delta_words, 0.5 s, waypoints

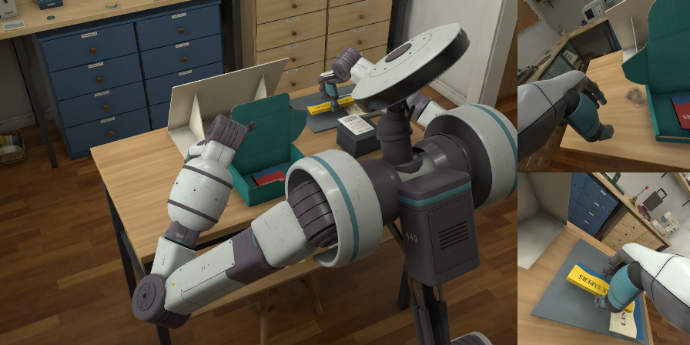R 236 1184 1905, 9 100 3, -28 0 96, 39, tips 22 27 153, 30 86 154, 6 87 154. L -167 1096 1375, 6 100 7, 77 0 -64, 52, tips 21 -22 153, 30 -94 154, 6 -94 154. Base. Camera 2101, -2 62 78, 100 2 0

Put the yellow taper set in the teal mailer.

R right 2 up 54 near 83 tipnear 1 ccw 1 close 15t502523494i500484496m500491497 L near 1t500500500i500499500m500500500 B500500500
